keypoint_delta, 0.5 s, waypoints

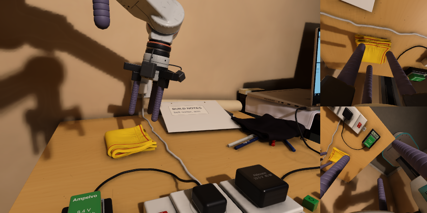R -108 -39 167, 0 100 0, 31 0 -95, 116. L -38 153 481, -20 98 -6, 67 9 -73, 60. Camera 242, 0 27 96, 100 -2 0

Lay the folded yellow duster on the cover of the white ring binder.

R500500500500500500500500500 L468501481509500477554511546
